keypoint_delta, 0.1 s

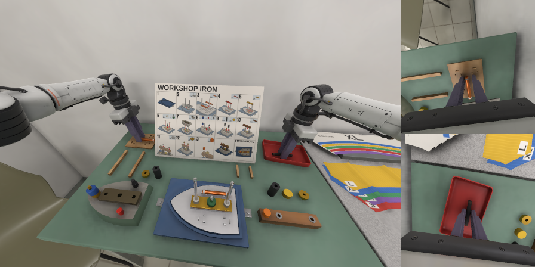R 351 425 389, 0 100 0, -11 0 -99, 17. L -291 420 490, 15 99 -2, 12 0 99, 24. Base. Camera 443, 0 63 78, 100 0 0

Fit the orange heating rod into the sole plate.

R500500500 L504498498511498498511498498
